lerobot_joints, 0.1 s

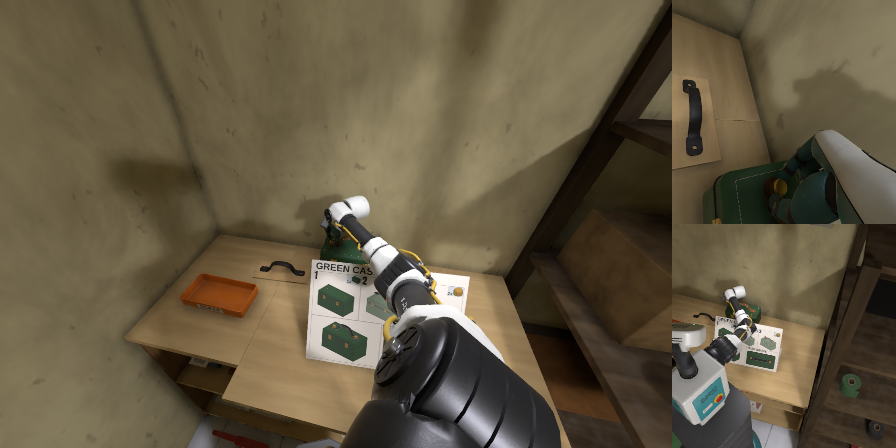R joints 25 50 57 48 -54 -7, 474 -660 946, 0 0 -100, 95 -33 1, 6, tips 14 32 124, 15 62 126, 7 44 65, -10 42 57, -22 41 52. Torso joints 451. Base. Head -54 37. Camera 42 -79 1568, 46 -65 -60, -81 -58 0
{"j1.pos": 24.5, "j2.pos": 49.6, "j3.pos": 57.2, "j4.pos": 47.6, "j5.pos": -54.4, "j6.pos": -6.6, "grip.pos": 6, "thumb_x.pos": 14.4, "thumb_y.pos": 32.0, "thumb_z.pos": 124.0, "index_x.pos": 15.2, "index_y.pos": 62.2, "index_z.pos": 125.7, "middle_x.pos": 6.9, "middle_y.pos": 44.1, "middle_z.pos": 64.6, "ring_x.pos": -10.1, "ring_y.pos": 42.0, "ring_z.pos": 57.5, "little_x.pos": -21.9, "little_y.pos": 41.0, "little_z.pos": 51.9, "t1.pos": 451.3, "forward.pos": 0.0, "left.pos": 0.0, "turn_left.pos": 0.0, "pan.pos": -54.5, "tilt.pos": 36.7}

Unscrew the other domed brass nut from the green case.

{"j1.pos": 23.9, "j2.pos": 49.5, "j3.pos": 58.0, "j4.pos": 46.2, "j5.pos": -54.3, "j6.pos": -4.0, "grip.pos": 0, "thumb_x.pos": 14.4, "thumb_y.pos": 33.0, "thumb_z.pos": 124.0, "index_x.pos": 15.2, "index_y.pos": 61.2, "index_z.pos": 125.7, "middle_x.pos": 6.8, "middle_y.pos": 44.1, "middle_z.pos": 64.5, "ring_x.pos": -10.1, "ring_y.pos": 42.2, "ring_z.pos": 57.4, "little_x.pos": -21.1, "little_y.pos": 41.3, "little_z.pos": 52.6, "t1.pos": 451.4, "forward.pos": 0.1, "left.pos": 0.0, "turn_left.pos": 0.0, "pan.pos": -54.5, "tilt.pos": 36.7}
